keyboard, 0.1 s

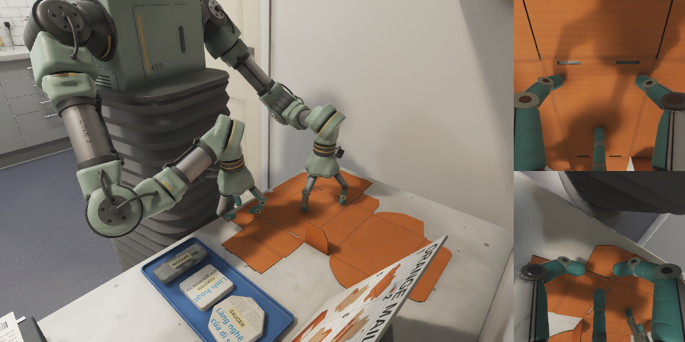R -47 504 672, 10 99 10, 70 -14 70, 43, tips 0 -30 133, 25 15 132, -25 15 132. L 179 521 761, 0 100 0, 97 0 -25, 117, tips 0 66 147, 58 -33 147, -58 -34 147. Base. Camera 538, -1 49 87, 100 1 0

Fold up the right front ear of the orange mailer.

L> x3 index 1 -2 0
